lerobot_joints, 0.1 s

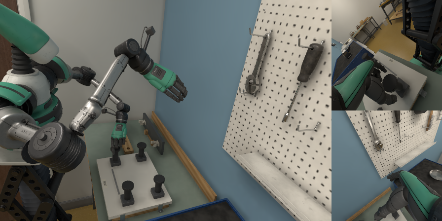R joints 94 46 -57 104 -114 85 -73, 535 -109 575, 34 66 -67, 82 -56 -13, 96, tips 15 -12 123, 21 106 124, 4 106 125, -13 107 122, -28 104 102. L joints 52 65 -77 112 101 -56 -67, 329 158 110, 0 0 -100, 17 99 0, 49, tips 15 -3 124, 15 -91 126, 6 -43 73, -10 -40 64, -22 -40 56. Torso joints 450. Base. Camera 384 -870 852, 17 88 -44, 98 -13 11
{"right_j1.pos": 94.4, "right_j2.pos": 45.7, "right_j3.pos": -57.0, "right_j4.pos": 104.1, "right_j5.pos": -113.6, "right_j6.pos": 85.3, "right_j7.pos": -73.1, "right_grip.pos": 100, "right_thumb_x.pos": 14.9, "right_thumb_y.pos": -12.0, "right_thumb_z.pos": 123.1, "right_index_x.pos": 21.1, "right_index_y.pos": 105.7, "right_index_z.pos": 124.2, "right_middle_x.pos": 3.9, "right_middle_y.pos": 106.3, "right_middle_z.pos": 125.3, "right_ring_x.pos": -12.5, "right_ring_y.pos": 106.7, "right_ring_z.pos": 121.6, "right_little_x.pos": -28.1, "right_little_y.pos": 104.4, "right_little_z.pos": 102.2, "left_j1.pos": 51.6, "left_j2.pos": 64.8, "left_j3.pos": -77.2, "left_j4.pos": 111.6, "left_j5.pos": 101.5, "left_j6.pos": -56.2, "left_j7.pos": -66.6, "left_grip.pos": 51, "left_thumb_x.pos": 15.4, "left_thumb_y.pos": -2.8, "left_thumb_z.pos": 124.5, "left_index_x.pos": 15.1, "left_index_y.pos": -90.6, "left_index_z.pos": 125.6, "left_middle_x.pos": 6.3, "left_middle_y.pos": -43.2, "left_middle_z.pos": 73.0, "left_ring_x.pos": -9.6, "left_ring_y.pos": -39.7, "left_ring_z.pos": 63.5, "left_little_x.pos": -22.1, "left_little_y.pos": -39.9, "left_little_z.pos": 55.8, "t1.pos": 449.7, "forward.pos": 0.0, "left.pos": 0.0, "turn_left.pos": 0.0}

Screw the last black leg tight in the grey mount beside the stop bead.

{"right_j1.pos": 94.4, "right_j2.pos": 45.7, "right_j3.pos": -57.0, "right_j4.pos": 104.0, "right_j5.pos": -113.6, "right_j6.pos": 85.3, "right_j7.pos": -73.1, "right_grip.pos": 100, "right_thumb_x.pos": 14.9, "right_thumb_y.pos": -12.0, "right_thumb_z.pos": 123.1, "right_index_x.pos": 21.1, "right_index_y.pos": 105.6, "right_index_z.pos": 124.3, "right_middle_x.pos": 3.9, "right_middle_y.pos": 106.3, "right_middle_z.pos": 125.3, "right_ring_x.pos": -12.6, "right_ring_y.pos": 106.7, "right_ring_z.pos": 121.6, "right_little_x.pos": -28.1, "right_little_y.pos": 104.3, "right_little_z.pos": 102.2, "left_j1.pos": 48.5, "left_j2.pos": 71.5, "left_j3.pos": -77.9, "left_j4.pos": 120.4, "left_j5.pos": 87.3, "left_j6.pos": -41.2, "left_j7.pos": -37.8, "left_grip.pos": 51, "left_thumb_x.pos": 15.5, "left_thumb_y.pos": -2.1, "left_thumb_z.pos": 124.5, "left_index_x.pos": 15.1, "left_index_y.pos": -90.3, "left_index_z.pos": 125.6, "left_middle_x.pos": 6.3, "left_middle_y.pos": -43.2, "left_middle_z.pos": 73.3, "left_ring_x.pos": -9.7, "left_ring_y.pos": -40.0, "left_ring_z.pos": 65.0, "left_little_x.pos": -21.7, "left_little_y.pos": -39.8, "left_little_z.pos": 57.5, "t1.pos": 449.5, "forward.pos": 0.0, "left.pos": 0.2, "turn_left.pos": 0.0}
